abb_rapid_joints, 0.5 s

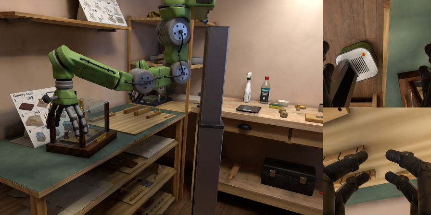R joints 46 -8 31 94 134 132 35, 376 -496 967, 17 -14 -98, 62 78 0, 23, tips 18 -20 146, 18 20 146, -18 19 147, -18 -20 147. L joints 35 -9 75 46 120 148 -119, 440 449 1046, 0 0 -100, 92 -39 0, 126, tips 18 74 147, 18 -74 147, -18 -74 147, -18 74 147. Torso joints 828. Base. Camera 1 1332 1356, 10 -97 -23, -99 -11 4
T_ROB_R: MoveAbsJ [46.4,-7.8,31.0,93.8,133.7,131.8,34.7], vmax, fine, tool0;
T_ROB_R: g_MoveTo 23.3;
T_ROB_R: Set_thumb [18.2,-19.6,146.3];
T_ROB_R: Set_index [18.4,19.7,146.1];
T_ROB_R: Set_middle [-18.4,19.4,146.7];
T_ROB_R: Set_ring [-18.4,-19.7,146.5];
T_ROB_L: MoveAbsJ [35.2,-8.7,75.1,46.2,119.6,148.4,-118.8], vmax, fine, tool0;
T_ROB_L: g_MoveTo 126.1;
T_ROB_L: Set_thumb [18.4,74.0,146.6];
T_ROB_L: Set_index [18.4,-74.1,146.5];
T_ROB_L: Set_middle [-18.4,-74.1,146.5];
T_ROB_L: Set_ring [-18.4,74.1,146.5];
Set_torso [827.7];
Set_base [0.0,0.0,0.0];

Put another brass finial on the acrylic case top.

T_ROB_R: MoveAbsJ [62.4,-1.7,24.3,87.2,141.4,120.9,36.3], vmax, fine, tool0;
T_ROB_R: g_MoveTo 22.9;
T_ROB_R: Set_thumb [17.9,-19.6,146.3];
T_ROB_R: Set_index [18.4,19.8,146.0];
T_ROB_R: Set_middle [-18.4,19.9,146.7];
T_ROB_R: Set_ring [-18.4,-19.8,146.5];
Set_base [0.0,-0.1,0.0];
